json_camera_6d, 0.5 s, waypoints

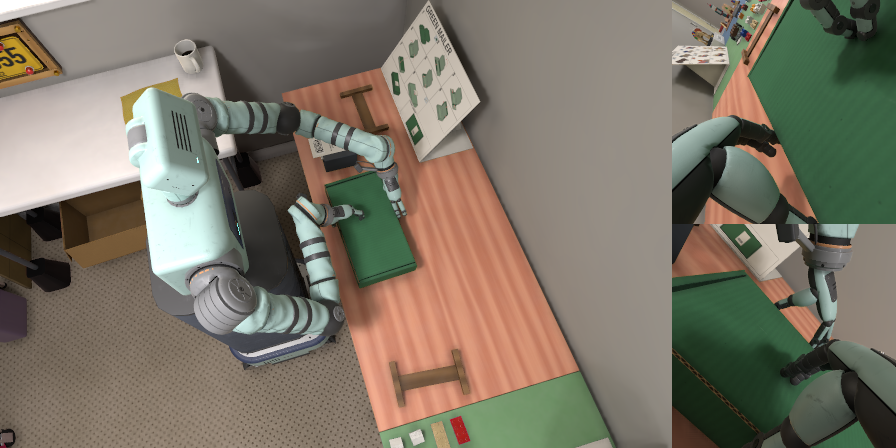R 31 -12 1397, 17 35 92, 94 -34 -4, 71, tips 13 -1 106, 17 81 107, 3 83 106. L 187 -72 1433, 25 31 92, -34 -86 38, 81, tips 13 11 103, 22 -90 104, 3 -90 105. Base. Camera 2202, -5 -39 -92
{"right": {"position": [0.031, -0.012, 1.397], "rotation": [-0.301, -0.870, 0.390, 0.939, -0.342, -0.040], "gripper": 0.071, "thumb": [0.013, -0.001, 0.106], "index": [0.017, 0.081, 0.107], "middle": [0.003, 0.083, 0.106]}, "left": {"position": [0.187, -0.072, 1.433], "rotation": [-0.909, 0.402, 0.105, -0.336, -0.860, 0.385], "gripper": 0.081, "thumb": [0.013, 0.011, 0.103], "index": [0.022, -0.090, 0.104], "middle": [0.003, -0.090, 0.105]}, "base": [0.000, 0.000, 0.000]}

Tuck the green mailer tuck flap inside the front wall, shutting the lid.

{"right": {"position": [0.030, -0.011, 1.396], "rotation": [-0.302, -0.870, 0.389, 0.941, -0.338, -0.026], "gripper": 0.081, "thumb": [0.013, -0.008, 0.104], "index": [0.018, 0.089, 0.104], "middle": [0.004, 0.083, 0.106]}, "left": {"position": [0.190, -0.074, 1.431], "rotation": [-0.910, 0.401, 0.108, -0.334, -0.861, 0.384], "gripper": 0.081, "thumb": [0.013, 0.005, 0.104], "index": [0.018, -0.083, 0.105], "middle": [0.003, -0.084, 0.105]}, "base": [0.000, 0.000, 0.000]}
